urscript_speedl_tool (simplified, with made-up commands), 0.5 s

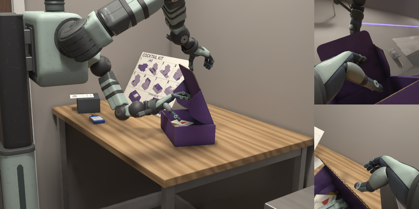R 166 257 1592, 2 90 44, 90 -20 39, 50, tips 13 8 104, 18 70 105, 4 71 105, -11 71 102. L 109 417 1555, 84 37 -41, -46 88 -14, 80, tips 13 8 104, 18 -85 106, 3 -86 105, -10 -87 102. Base. Camera 1307, 0 25 97, 100 -1 0

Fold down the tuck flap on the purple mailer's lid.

right: speedl(in_tool([0.000, 0.000, 0.000, 0.00, 0.00, 0.00]), a=5)
right: rq_move(97)
right: set_thumb([0.000, 0.000, 0.000])
right: set_index([0.000, 0.000, 0.000])
right: set_middle([0.000, 0.000, 0.000])
right: set_ring([0.000, 0.000, 0.000])
left: speedl(in_tool([-0.009, 0.003, 0.030, 0.01, 0.01, -0.01]), a=5)
left: rq_move(2)
left: set_thumb([0.000, 0.000, 0.000])
left: set_index([0.000, 0.000, 0.000])
left: set_middle([0.000, 0.000, 0.000])
left: set_ring([0.000, 0.000, 0.000])
set_base([0.000, 0.000, 0.000])
